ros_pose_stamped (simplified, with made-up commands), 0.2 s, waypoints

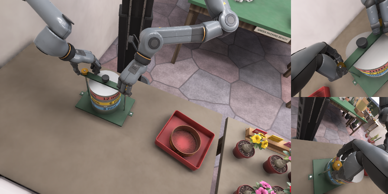R 442 -218 1001, 0 0 -100, -48 88 0, 46, tips 17 15 123, 26 78 125, 6 78 125, -15 78 121. L 520 -40 999, 0 -1 -100, -80 59 0, 17, tips 25 -30 123, 25 -64 124, 6 -62 124, -14 -59 121. Base. Camera 1005 -62 1639, -56 13 -82, 2 99 14
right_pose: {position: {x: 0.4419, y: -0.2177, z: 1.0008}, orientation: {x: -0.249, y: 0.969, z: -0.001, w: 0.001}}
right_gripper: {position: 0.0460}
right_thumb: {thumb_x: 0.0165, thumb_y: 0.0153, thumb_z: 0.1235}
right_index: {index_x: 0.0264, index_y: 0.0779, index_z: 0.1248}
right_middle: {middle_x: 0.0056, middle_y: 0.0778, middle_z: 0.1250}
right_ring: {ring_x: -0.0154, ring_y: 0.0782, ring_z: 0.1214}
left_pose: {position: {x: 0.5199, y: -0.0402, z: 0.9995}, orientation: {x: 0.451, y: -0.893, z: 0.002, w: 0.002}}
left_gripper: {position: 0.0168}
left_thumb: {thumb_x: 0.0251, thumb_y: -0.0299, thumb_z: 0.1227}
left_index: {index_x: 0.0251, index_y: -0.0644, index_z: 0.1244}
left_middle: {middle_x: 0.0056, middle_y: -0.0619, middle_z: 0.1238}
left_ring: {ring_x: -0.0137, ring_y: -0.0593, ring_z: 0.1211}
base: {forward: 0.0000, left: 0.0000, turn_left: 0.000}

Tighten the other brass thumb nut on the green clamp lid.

right_pose: {position: {x: 0.4416, y: -0.2183, z: 1.0007}, orientation: {x: -0.249, y: 0.969, z: 0.000, w: 0.001}}
right_gripper: {position: 0.0458}
right_thumb: {thumb_x: 0.0165, thumb_y: 0.0156, thumb_z: 0.1235}
right_index: {index_x: 0.0261, index_y: 0.0787, index_z: 0.1248}
right_ring: {ring_x: -0.0156, ring_y: 0.0784, ring_z: 0.1215}
left_pose: {position: {x: 0.5194, y: -0.0423, z: 1.0014}, orientation: {x: 0.407, y: -0.913, z: 0.002, w: 0.002}}
left_gripper: {position: 0.0020}
left_thumb: {thumb_x: 0.0131, thumb_y: -0.0640, thumb_z: 0.1067}
left_index: {index_x: 0.0231, index_y: -0.0416, index_z: 0.1146}
left_middle: {middle_x: 0.0056, middle_y: -0.0532, middle_z: 0.1199}
left_ring: {ring_x: -0.0138, ring_y: -0.0593, ring_z: 0.1212}
